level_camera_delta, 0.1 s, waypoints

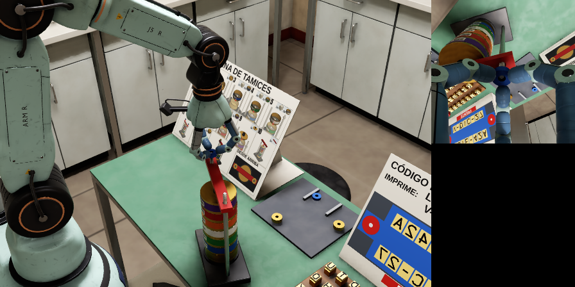R -34 652 852, 1 100 -1, 55 0 83, 17, tips 0 -18 132, 13 7 132, -15 8 132. Base. Camera 922, -2 59 81, 100 4 0

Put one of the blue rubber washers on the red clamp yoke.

R500512500500501500486t500505497i494497496m504497497 B500500500
